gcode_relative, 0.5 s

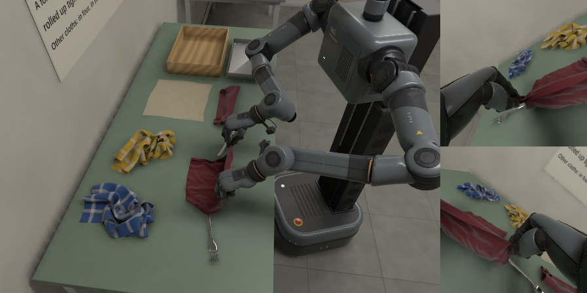R 526 102 117, 21 0 -98, 93 -32 20, 0, tips 17 40 124, 24 51 125, 6 46 124, -14 43 56. L 593 312 121, 18 -7 -98, -98 5 -18, 0, tips 14 -40 124, 24 -50 125, 6 -50 125, -14 -42 56. Base. Camera 738 879 963, -15 -66 -73, -98 21 1

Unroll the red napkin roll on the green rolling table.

T1 G91 G1 X-41.5 Y13.0 Z-39.9 A-2.3 B0.3 C0.6 S0.0
T2 G91 G1 X-41.5 Y12.9 Z-40.5 A1.8 B0.1 C2.2 S0.0
